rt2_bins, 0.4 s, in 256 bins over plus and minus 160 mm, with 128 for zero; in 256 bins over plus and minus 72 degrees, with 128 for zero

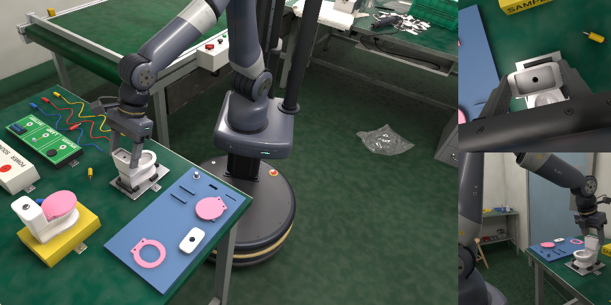R 479 -274 916, 35 -16 -92, -41 -91 0, 63. Base. Camera 1012 57 1513, -71 -8 -69, -17 98 6

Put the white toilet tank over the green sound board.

0 128 128 125 128 128 128 132 128 128 128
